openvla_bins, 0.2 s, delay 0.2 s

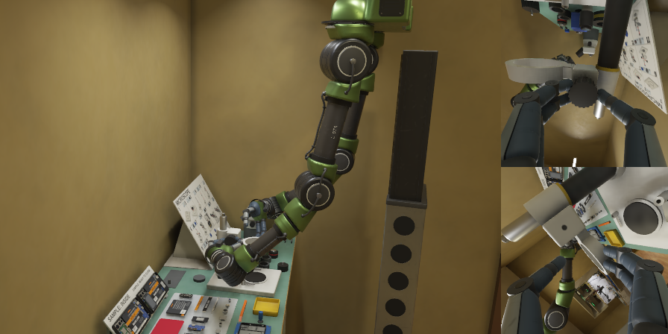R 4 233 1731, -22 54 -81, 52 77 37, 55, tips 0 -37 146, 12 36 147, -12 36 146. L -72 259 1647, 25 -19 95, -97 -9 23, 33, tips 0 25 144, 12 -25 146, -12 -24 146. Base. Camera 1591, 3 -97 -23

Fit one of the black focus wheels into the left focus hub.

128 128 128 128 128 128 113 128 128 128 128 128 128 128 128 128 128 128 128 128 128 128 86 128 130 128 128 125 128 128 125 128 128 128 128
